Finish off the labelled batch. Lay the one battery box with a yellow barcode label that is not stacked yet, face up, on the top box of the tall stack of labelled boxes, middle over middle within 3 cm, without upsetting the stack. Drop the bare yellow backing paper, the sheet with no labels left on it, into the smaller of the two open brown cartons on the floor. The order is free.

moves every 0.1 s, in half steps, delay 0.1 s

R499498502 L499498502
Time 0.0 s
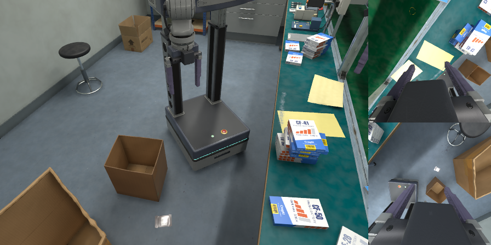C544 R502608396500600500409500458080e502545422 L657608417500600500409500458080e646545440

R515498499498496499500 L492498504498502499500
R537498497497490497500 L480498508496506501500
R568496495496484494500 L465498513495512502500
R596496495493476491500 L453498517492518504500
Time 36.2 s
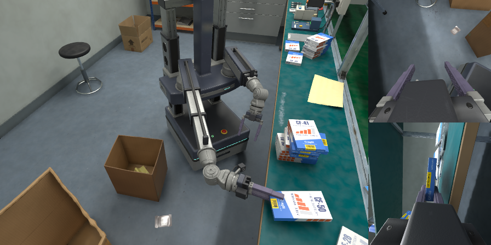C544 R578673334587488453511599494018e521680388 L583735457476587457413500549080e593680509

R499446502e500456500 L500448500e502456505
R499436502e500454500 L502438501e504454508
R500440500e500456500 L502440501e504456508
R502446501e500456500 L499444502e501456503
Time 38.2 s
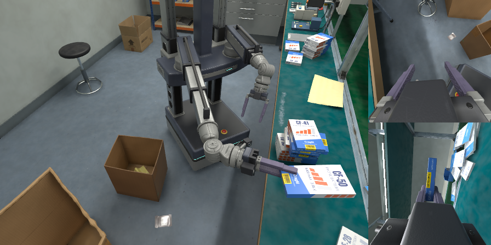C544 R579639336588488454511599494017e521646391 L583701457476587457413500549080e593646509

R529500585499484502500
R531502601499480502500
R530502609501478503500
R528504610501478503500
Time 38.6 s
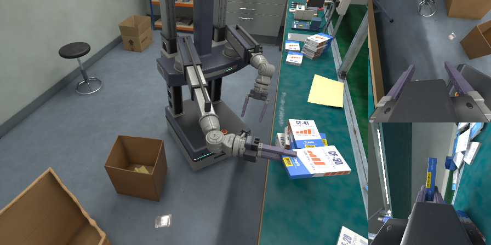C544 R585640355593490465510599496017e524646403 L583701457476587457413500549080e593646509

R526504610501480503500
R525506601501480503500
R523508587501482504500
R523512564502488507500
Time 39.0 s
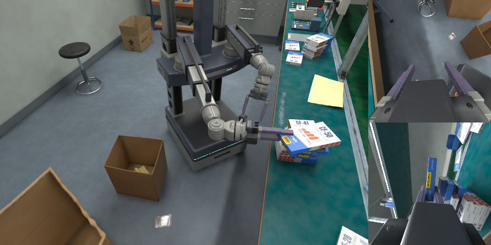C544 R591642377598492479508600498017e526646416 L583701457476587457413500549080e593646509

R521514542502492507500
R514514520502496507500
R504514506500498506500
R500510500501500504500
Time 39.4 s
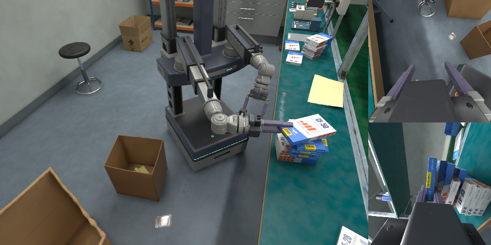C544 R594645385599498484502600500017e528646420 L583701457476587457413500549080e593646509

R500506500501500503500
hold
hold
hold
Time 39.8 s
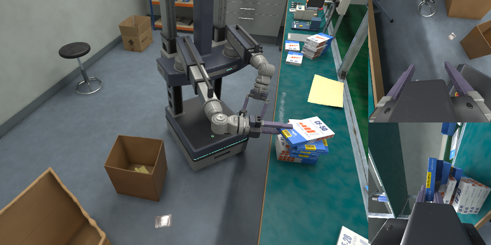C544 R594647385599500484500600500017e528646419 L583701457476587457413500549080e593646509

hold
hold
R500498500500500500500
hold
hold
R499498502500500500511
hold
hold
R500498500
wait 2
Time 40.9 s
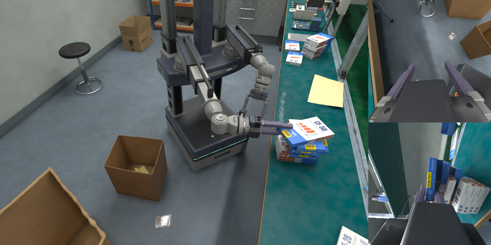C544 R594647385599500484500600500028e527646419 L583701457476587457413500549080e593646509

R497498501
R486498503
R470498506
R454498509
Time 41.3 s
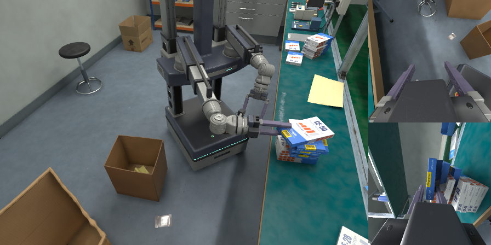C544 R591647385599500484500600500028e525646420 L583701457476587457413500549080e593646509

R443498509500500500540
R436498511500500500540
R436498513500500500540
R441498510500500500540
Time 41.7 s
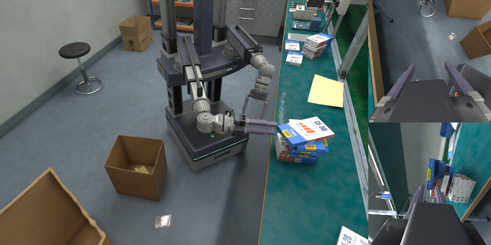C544 R578647388599500484500600500028e514646423 L583701457476587457413500549080e593646509

R448498509500500500540
R464498506500500500540
R477498504498500499536
hold
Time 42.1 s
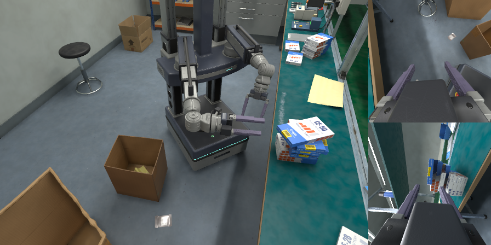C544 R569647389599500484500600500063e507646424 L583701457476587457413500549080e593646509

R497498501500500500500
hold
hold
hold
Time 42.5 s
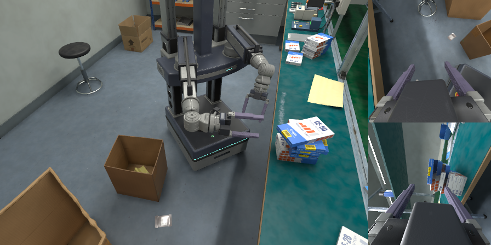C544 R569647389599500484500600500080e506646424 L583701457476587457413500549080e593646509

hold
hold
hold
hold
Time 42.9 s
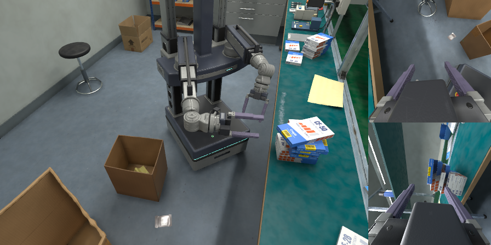C544 R569647389599500484500600500080e506646424 L582701457476587457413500549080e593646509

hold
hold
